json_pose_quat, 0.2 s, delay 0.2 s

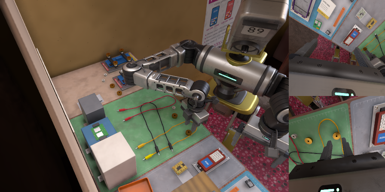R 297 -40 65, 0 -1 -100, 36 93 -1, 29. L 381 200 217, 0 0 -100, 0 -100 0, 110. Base. Camera 840 138 794, -55 -43 -71, -62 79 -1
{"right": {"position": [0.297, -0.040, 0.065], "rotation": [0.001, -0.184, -0.983, 0.004], "gripper": 0.029}, "left": {"position": [0.381, 0.200, 0.217], "rotation": [0.000, -1.000, 0.000, 0.000], "gripper": 0.110}, "base": [0.000, 0.000, 0.000]}

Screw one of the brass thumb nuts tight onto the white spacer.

{"right": {"position": [0.298, -0.041, 0.058], "rotation": [-0.002, -0.182, -0.983, 0.001]}, "left": {"position": [0.381, 0.199, 0.217]}}
